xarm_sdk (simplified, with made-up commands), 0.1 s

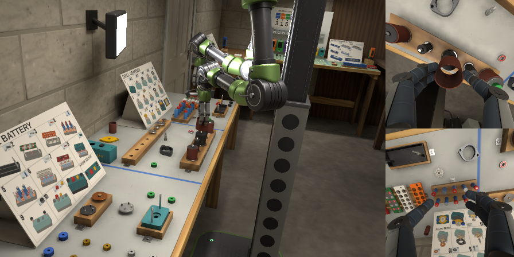R 364 -420 209, 0 0 -100, 5 100 0, 60, tips 0 -39 145, 12 38 147, -12 38 147. L 243 6 149, 0 0 -100, 39 -92 0, 45, tips 0 32 145, 12 -29 146, -12 -33 147. Base. Camera -20 1389 648, 20 -91 -36, -97 -24 8
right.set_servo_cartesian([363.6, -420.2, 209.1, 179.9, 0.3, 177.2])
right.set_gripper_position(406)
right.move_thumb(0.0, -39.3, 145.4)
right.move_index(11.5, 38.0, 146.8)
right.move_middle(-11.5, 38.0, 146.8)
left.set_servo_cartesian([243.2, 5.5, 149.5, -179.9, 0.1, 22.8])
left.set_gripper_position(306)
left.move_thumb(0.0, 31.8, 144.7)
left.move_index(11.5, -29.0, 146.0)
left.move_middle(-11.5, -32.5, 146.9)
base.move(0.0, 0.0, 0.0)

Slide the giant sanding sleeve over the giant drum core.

right.set_servo_cartesian([363.5, -420.2, 209.1, 180.0, 0.3, 177.2])
right.set_gripper_position(407)
right.move_thumb(0.0, -38.6, 145.8)
right.move_index(11.5, 38.4, 146.8)
right.move_middle(-11.5, 38.4, 146.8)
left.set_servo_cartesian([243.9, 5.4, 147.2, -179.1, 0.8, 22.8])
left.set_gripper_position(206)
left.move_thumb(0.0, 19.1, 142.0)
left.move_index(11.5, -21.5, 144.4)
left.move_middle(-11.5, -19.5, 144.7)
base.move(0.1, -0.1, 0.0)
